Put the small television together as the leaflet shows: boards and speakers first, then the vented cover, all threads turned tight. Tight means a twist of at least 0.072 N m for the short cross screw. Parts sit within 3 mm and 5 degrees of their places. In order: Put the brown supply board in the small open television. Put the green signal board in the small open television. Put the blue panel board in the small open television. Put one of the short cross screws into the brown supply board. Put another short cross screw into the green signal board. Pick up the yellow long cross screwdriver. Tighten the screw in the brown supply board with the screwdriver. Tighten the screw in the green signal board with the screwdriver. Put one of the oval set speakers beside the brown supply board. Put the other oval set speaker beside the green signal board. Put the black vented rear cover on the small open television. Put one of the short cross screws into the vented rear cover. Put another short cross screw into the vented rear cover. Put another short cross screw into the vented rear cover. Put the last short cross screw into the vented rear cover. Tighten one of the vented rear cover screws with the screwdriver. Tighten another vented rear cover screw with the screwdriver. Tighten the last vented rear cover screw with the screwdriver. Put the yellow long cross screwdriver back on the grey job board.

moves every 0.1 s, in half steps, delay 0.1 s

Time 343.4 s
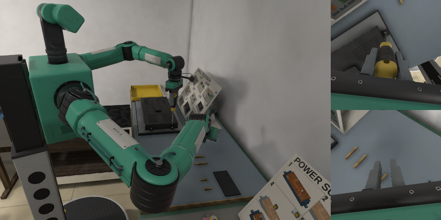C526 R551640462536571561586500450018e493592344 L511624519500600499461499408033e444568584

L497498503500376500500
L494498503500376500500
L494498503500376500500
L496496502500374500500
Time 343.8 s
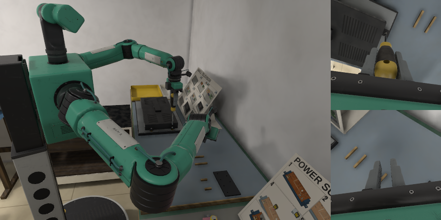C526 R551640462536571561586500450018e493592344 L510624519500600500547500412033e443566584

L496496502500376500500
L494498500500376500500
L494498500500384500500
L496496502500426500500
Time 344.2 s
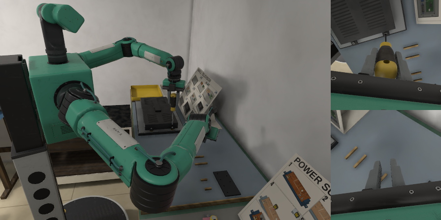C526 R551640462536571561586500450018e493592344 L510624519500600500598500482033e443562583

L496498502500472500500
hold
hold
L497496500499500499500
L499498499
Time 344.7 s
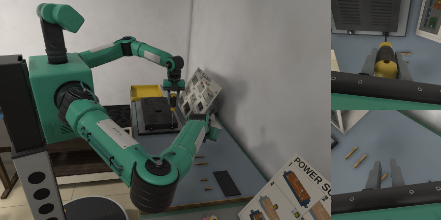C526 R551640462536571561586500450018e493592344 L510624519500600501600500504033e443561583

L499504501
L499512501500504500500
L497508500500532500500
L497504500501566499500
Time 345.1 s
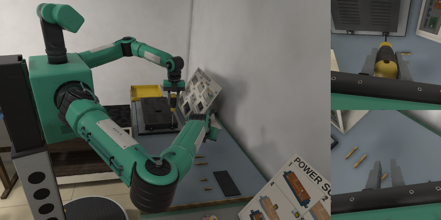C526 R551640462536571561586500450018e493592344 L510625519500600500600500503033e443562583

L499504499500596500500
L499504499500614500500e503514500
L499504499500624500500
L496504499500626500500
